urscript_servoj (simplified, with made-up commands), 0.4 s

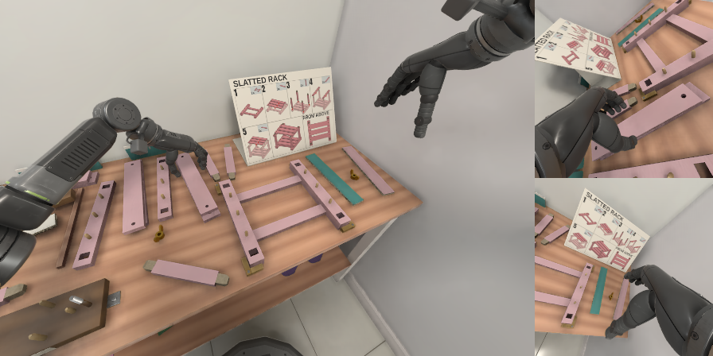R joints 128 68 -78 109 -92 95 -140, 467 -328 1088, 0 0 -100, 100 0 0, 96, tips 15 -12 123, 21 106 124, 4 106 125, -13 107 122, -28 104 102. L joints 84 30 -60 67 90 -74 -37, 633 132 850, 0 0 -100, -38 92 0, 58, tips 15 -10 124, 21 -83 125, 4 -83 125, -12 -84 122, -27 -86 109. Torso joints 179. Base. Camera 165 -16 1261, 69 -14 -71, -17 -99 3
right: servoj([2.2307, 1.1935, -1.3583, 1.9005, -1.6072, 1.6506, -2.4426])
right: rq_move(0)
right: set_thumb([0.015, -0.012, 0.123])
right: set_index([0.021, 0.106, 0.124])
right: set_middle([0.004, 0.106, 0.125])
right: set_ring([-0.013, 0.107, 0.122])
right: set_little([-0.028, 0.104, 0.102])
left: servoj([1.4613, 0.5208, -1.0389, 1.1751, 1.5694, -1.2973, -0.6447])
left: rq_move(101)
left: set_thumb([0.015, -0.010, 0.124])
left: set_index([0.021, -0.083, 0.125])
left: set_middle([0.004, -0.083, 0.125])
left: set_ring([-0.012, -0.084, 0.122])
left: set_little([-0.027, -0.086, 0.109])
set_torso([0.179])
set_base([0.000, 0.000, 0.0000])

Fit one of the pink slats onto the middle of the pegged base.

left: servoj([1.4497, 0.5213, -1.0399, 1.1760, 1.5640, -1.2866, -0.6513])
left: set_ring([-0.012, -0.085, 0.122])
left: set_little([-0.027, -0.086, 0.110])
set_base([0.000, 0.000, -0.0003])
